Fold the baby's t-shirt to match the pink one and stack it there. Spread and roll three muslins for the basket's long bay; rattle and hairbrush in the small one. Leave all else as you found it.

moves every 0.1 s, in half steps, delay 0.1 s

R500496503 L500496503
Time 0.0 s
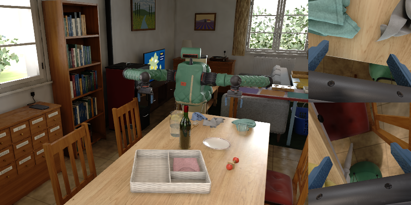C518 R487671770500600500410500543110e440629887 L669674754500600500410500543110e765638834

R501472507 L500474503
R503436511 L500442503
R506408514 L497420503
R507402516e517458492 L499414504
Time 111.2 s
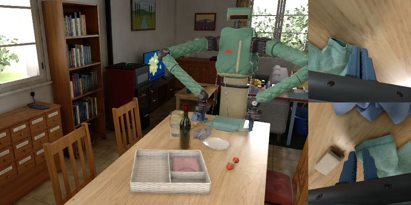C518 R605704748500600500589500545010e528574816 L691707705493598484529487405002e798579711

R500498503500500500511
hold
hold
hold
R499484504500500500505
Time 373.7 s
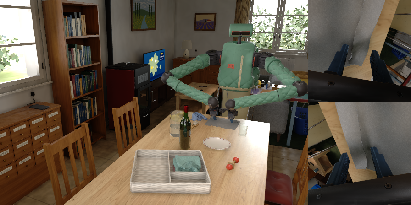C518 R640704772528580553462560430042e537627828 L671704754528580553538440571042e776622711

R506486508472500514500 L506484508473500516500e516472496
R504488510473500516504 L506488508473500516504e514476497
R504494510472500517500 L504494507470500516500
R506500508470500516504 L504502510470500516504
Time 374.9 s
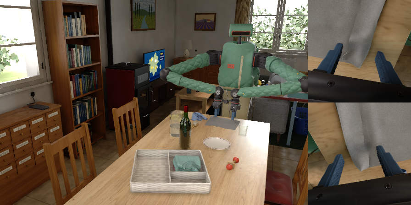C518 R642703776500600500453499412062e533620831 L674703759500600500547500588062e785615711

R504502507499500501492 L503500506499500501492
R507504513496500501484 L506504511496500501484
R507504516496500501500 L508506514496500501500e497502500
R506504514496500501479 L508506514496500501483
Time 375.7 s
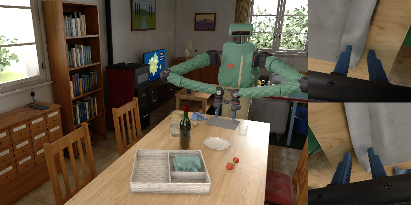C518 R644705779498600496453495412030e534622831 L676705762498600496547505588030e785617711

R504506507 L504508510497500500500
R503508503 L501508504
R501510501 L500508500
R500510500500500500497 L500510500
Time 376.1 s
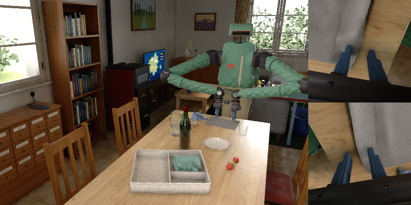C518 R645707781497600494453493412030e534624832 L676707764497600494547507588030e785619712

R500510500 L500510500
R501508501500500500492 L500508500500500500493
R500504500 L500504500
R499500499500500500494 L499500499499500501487
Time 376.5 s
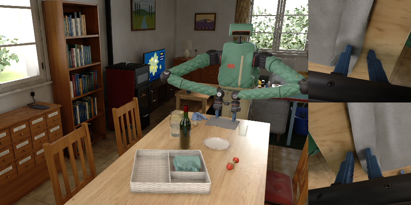C518 R644710780497600494453493412022e534626832 L676710763497600494547507588030e785620712

R497498497 L499498499
R499498496499500501495 L500498497499500501494
R499498496 L499498496
R499498496499500501497 L499498496500500500497
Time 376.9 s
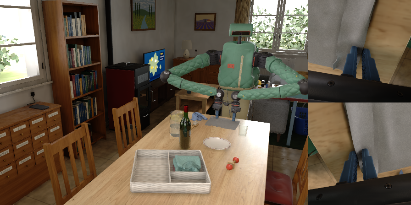C518 R644710780497600494453493412011e534626832 L676710763496600493547508588011e785620712

R497498497 L497498497
R497498497499500499495 L496498496
R499498496 L497498494497500500500
R499498496499500501500 L499498496
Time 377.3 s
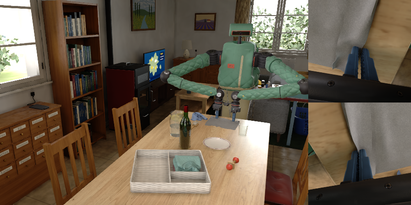C518 R643710778496600493453492412002e534625832 L675710762496600493547508588007e785620712

L500498500499500501495
hold
L501502501
hold
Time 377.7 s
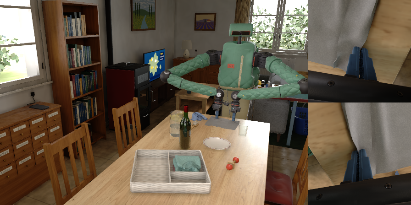C518 R643710778496600492453491412002e534625832 L675709761495600492547509588003e785619712

hold
R500490500503500497500 L500498500506500497500
R499484499508500494500 L500492500508500494500
R499482499511500494500 L499488499511500494500
R500484497511500494500 L499486499511500494500
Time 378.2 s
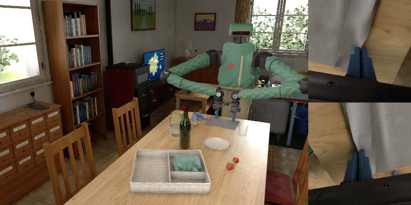C518 R643709777498600495453495412002e534624832 L674708760497600495547506588002e785619712

R497482494513500493500e499482493 L497482494513500493500
R494482492516500493500 L497482492514500492500e489482494
R493482490517500492500 L494482489517500492500
R494482489517500492500 L494480489518500490500
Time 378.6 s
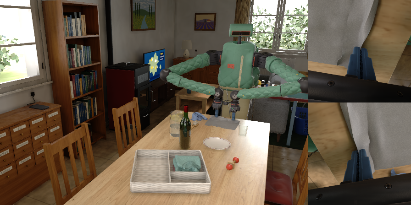C518 R642706776503600505453506412002e533621831 L674706759502600504547495588002e784616711

R493484487518500490500 L493484487518500490500
R493488484520500489500 L492488486518500490500
R493492484520500489500 L492492486520500489500
R493492484518500490500 L492490486518500490500
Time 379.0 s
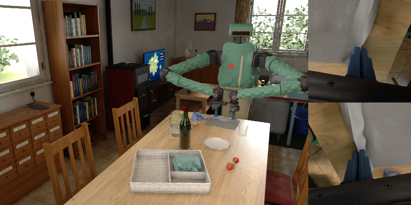C518 R640703773510598519454521414002e533619831 L672703756510598518546479586002e782614710

R496492490511500494500 L496492490511500494500
L500496497504500499500
hold
R501498504 L503498503500500500500
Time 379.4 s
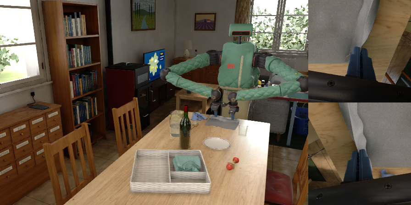C518 R639702770515595527455531416002e534620830 L671702753514595527545469584002e781614710

L501498501
hold
R500500500
R499500501 L499500501
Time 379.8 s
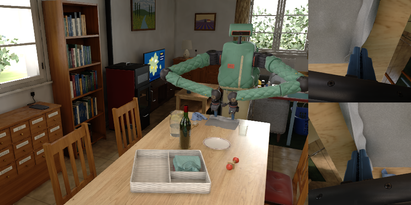C518 R639702771514595527455531416002e534620830 L671702754514595527545469584002e781614710

hold
L501498501
hold
hold
hold
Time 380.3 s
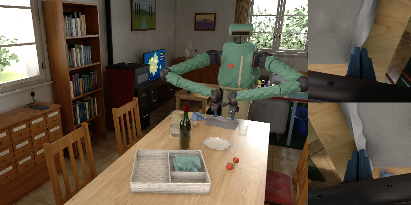C518 R639702771514595527455531416002e534620830 L671702753514595527545469584002e781615710

R500498497511500494500 L499498499511500494500
R499498496524500487500 L496498496523500489500
R496498493530500484500 L496498493528500486500
R497498492527500484500 L496498493528500483500e467516499
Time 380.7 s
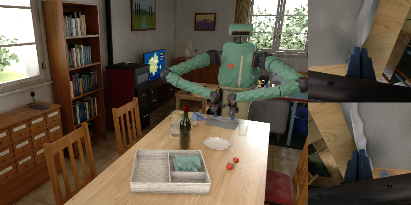C518 R638702770520591538457542420002e535621829 L670702753519591537543458580002e779616710

R497498494525500486500e517516480 L497498494527500484500e467516499
R496498496525500486500 L497496494525500486500
R497498494525500486500 L497498494525500486500
R499502493524500487500 L496502493524500487500
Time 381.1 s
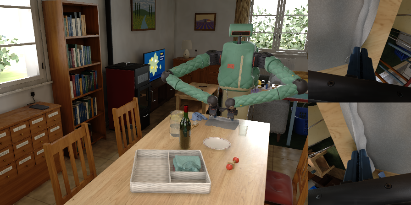C518 R637702768529579554463561430002e537624826 L669702751529579554537439570002e774619710

R497502492524500487500 L497504492524500487500
R496502493524500487500 L497504494524500487500
R496502493524500487500 L496502493524500487500
R496502493521500490500 L496502493523500489500e463526506
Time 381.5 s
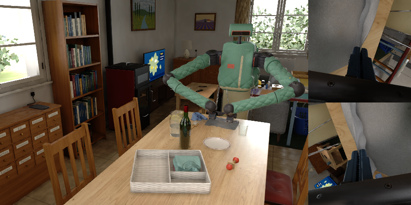C518 R636703766536565567470576443002e540629824 L668703749536565567530424557002e769624711

R497504494516500493500 L497504494514500492500e469514503
R497506494508498497500 L500504494507500496500
R499506496504498499500 L499504496504500499500
R499506496504500499500 L497506494504500499500
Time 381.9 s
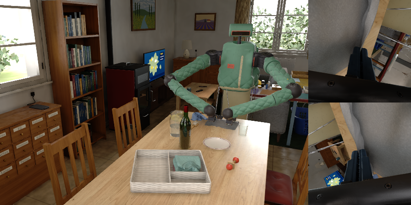C518 R636705764539556573474583450002e543633821 L667704747539556573526417550002e764627711

R497506494e513506484 L497506494503500497500
R497506494503500497500 L499506496503502497500
hold
R500500500 L500500500
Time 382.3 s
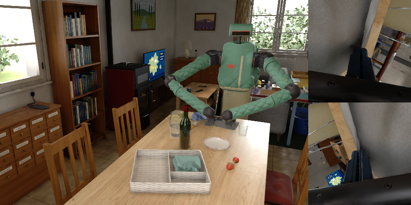C518 R635707763540553575475585453002e544634820 L667706746540553575525415547002e762629712

L501498501
hold
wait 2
R503496500
L503496503
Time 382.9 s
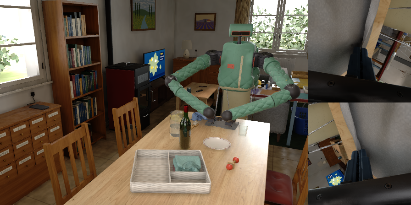C518 R635707763540553575475585453002e545634820 L667706746540553574525415547002e762629712

hold
R503496503
hold
hold
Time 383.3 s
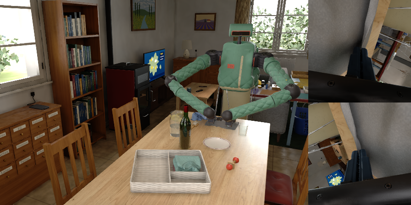C518 R635706763540553575475585453002e545634819 L667706746540553574525415547002e762629712

hold
R500498503499500501510 L501498501499500501510
R501498504499500501508 L503498503499500501508
R503496503499500501500 L501496504499498501500
R503496503497500503500 L501496504496498501500
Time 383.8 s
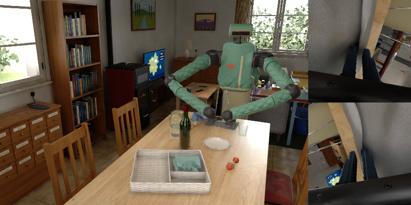C518 R635706763540554574475584452012e544634820 L667706746540554574526416547012e763629712

R503496503496500501504 L503496503496500501505
R501496504496500501506 L503496503497500503507
R499496501494500503500 L500496500494500503500
R497496497493500504500 L497496497493500504500
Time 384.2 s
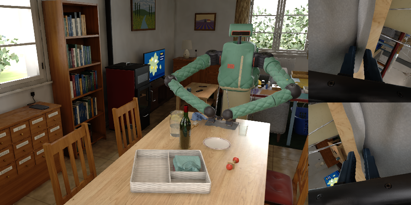C518 R635706763539556573474583450016e544633820 L667706746539556573527417549016e764628712

R497496494493500504500 L497496494493500504500
R499496493492500506507 L497496494492500503507
R499494493487500507500 L497494494489500506500
R499490496484500507505 L499490496484500510505
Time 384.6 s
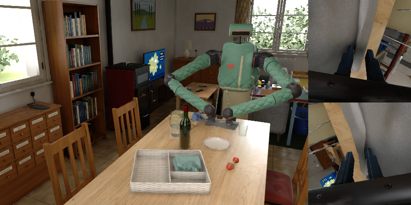C518 R635706762537560570472580447023e543631820 L666706745537560571528420553023e764627711

R497490497483500508500 L499488496482500510500
R499488496483500508509e496478496 L499488496483500508509
R500486500479500513500e492474500 L500488500480500511500
R504484507475500514509e489476506 L503486506475500514509
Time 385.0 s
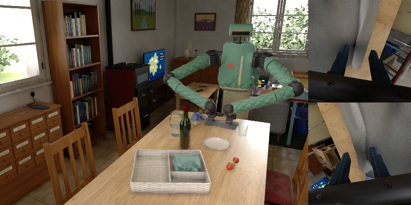C518 R634705761534570563467571438036e541627822 L666704744533570563533429562037e767623710

R506484511472500514500 L507482510472500514500
R506480508472500514509 L507480510472500514509e518470496
R506482508475500514500 L504482510473500516500e516470496
R504484507473500516504 L506484508473500516503
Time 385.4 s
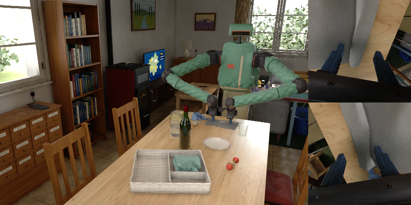C518 R635702762526584549461555426054e537621825 L666702745526583549539445574055e773616709

R504490510473500513500 L506490508475500514500
R506494511473500513504 L504494510475500514504
R506498511475500514500 L506498511475500514500
R507498510476500513504 L507498510476500513504
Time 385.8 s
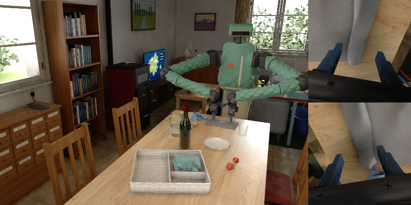C518 R635699764515595529456533416063e534617828 L667699747515595529545467583062e778612709

R507498510476500513500 L507498510475500511500
R506498511476500513503 L506496511476500513504
R506496511475500514500e497490500 L506496511475500514500
R506496511476500513500 L506498508476500513500
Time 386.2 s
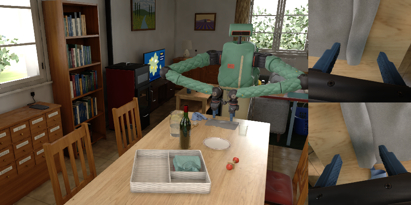C518 R637699766506599511454513412069e533616830 L668699749506599511547487587070e782610709

R504496507484500507500 L504498507486500508500
L501498504
R500498500
hold
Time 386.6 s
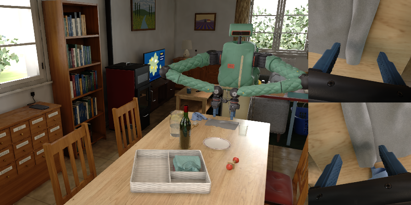C518 R637699767500600499453499412069e532614830 L669699750499600500547500588070e783610710

R501500501500500500495 L500500503500500500494
R500506500 L500508500
R499516499501500501489 L501516499499500499488e487504499
R499522499 L500522497
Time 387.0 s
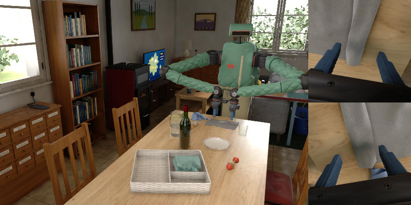C518 R637700767500600499453500412069e533615830 L669700750499600500547500588064e783610710

R500524497500500500494 L497522497500500500495
R499522496 L499522496
R499520499 L500520497
R500514500 L500514500
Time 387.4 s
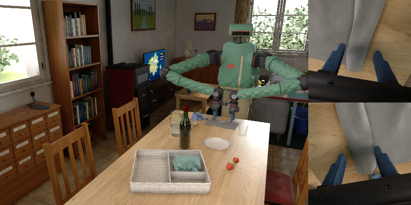C518 R637705766500600500453500412053e533618830 L668705749500600500547500588053e782612710

R500510500 L500508500
R500508500 L500506500
R501506501 L500508500500500500497
R501506501 L501508501
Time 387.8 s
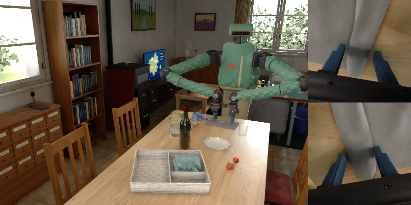C518 R636708765500600500453500412053e534619830 L668708748500600500547500588053e781614710

R500506500500500500495 L501506501
R500502500501500499500 L500502500501500499497
R501498499504500499495 L499496499504500499493
R500496497506500497500 L499494499506500497500
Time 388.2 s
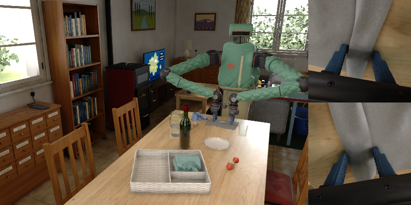C518 R636710765500600500453500412047e534620830 L668710748500600500547500588047e781615710

R500496497506500497497 L500496497506500497497
R499496499506500497500 L497496497506500497500
R499496499506500497497 L497496497506500497497
R499496499506500497500 L499496499506500497500
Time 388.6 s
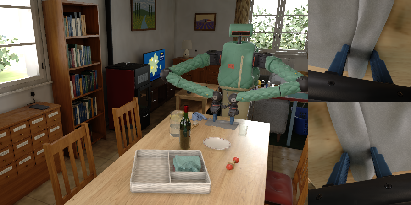C518 R636710765502600504453505412040e534620829 L668710748502600504547495588040e781615710

R499496499506500497497 L501496499506500497497
R500496497507500496500 L500496500507500496500
R500496497507500496497 L499496499507500496497
R499496499507500496500 L499496499506500497500
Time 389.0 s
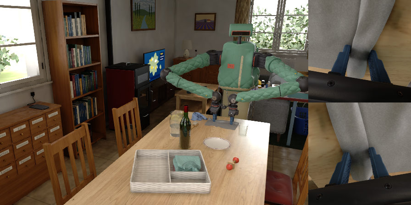C518 R635709764505599509453511412034e534620829 L667709747505599510547489588034e780614710

R499494499507500496497 L499496499506500497497
R499494499510500496500e506498489 L499496499508500494500
R500496497511500494497 L500496497511500494497
R500496497511500494500 L500496497513500493500
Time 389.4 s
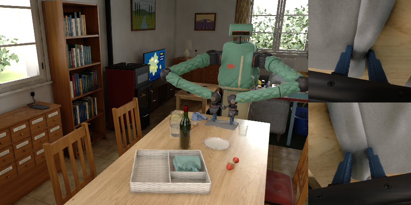C518 R635709763508598515454518413028e535619828 L667709746508599515546483587028e779615710

R500496500511500494500 L500496497513500493497
R500496500511500494500 L499494499511500494500
R500496500511500494500 L500494500511500494500e484502499
R500496500507500496500
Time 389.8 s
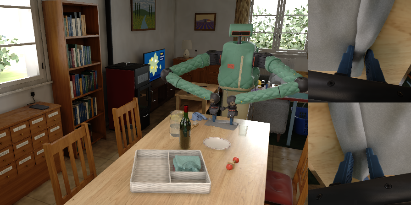C518 R635709762513596524455527415025e535620827 L666709745513596524545473585022e777616710

R500496500503500497497
hold
L501498501
hold
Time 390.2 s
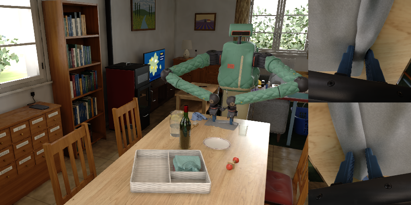C518 R635708762515595527456531416022e536620827 L666708745514595527545470584022e776615709

hold
R503496506496500504509 L503496506496500501510
R504496510492500506518 L506496508492500506519
R504494510489500506500 L506494508489500506500
R506494508489500506509 L506494508489500506523
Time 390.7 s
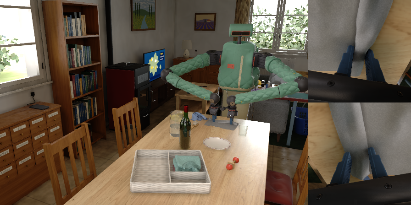C518 R635708763513596524455528415041e535620827 L667708746512596524546473585027e777615709

R507494510489500506500 L504494510489500506500
R506494508489500506500 L506494508489500506500
R503488506489500506500 L503486506490500504500
R499480501492500506500 L501480501492500506500
